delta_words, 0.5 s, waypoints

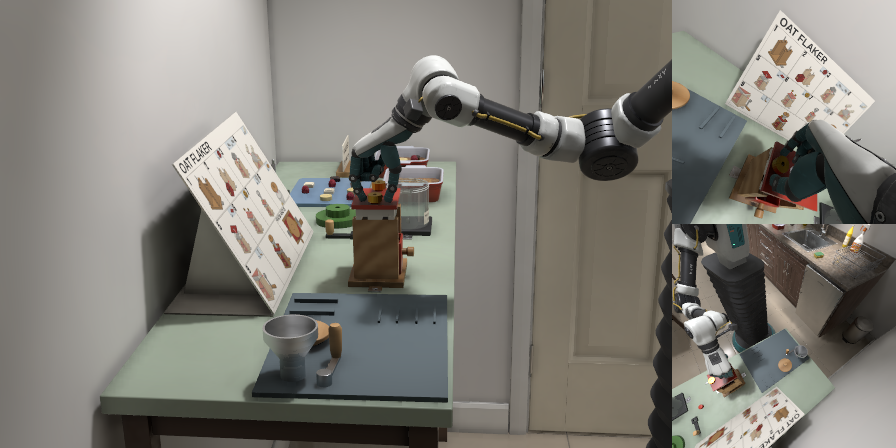R 53 440 1468, 1 100 0, -97 1 26, 17, tips 15 24 125, 15 69 126, 7 44 74, -10 40 66, -22 39 59. Base. Camera 609, -1 32 95, 100 4 0

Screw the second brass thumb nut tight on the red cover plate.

R right 1 up 1 away 1 ccw 55 close 9t500507500i500498500m500500500r500500499l500500500 B500500500
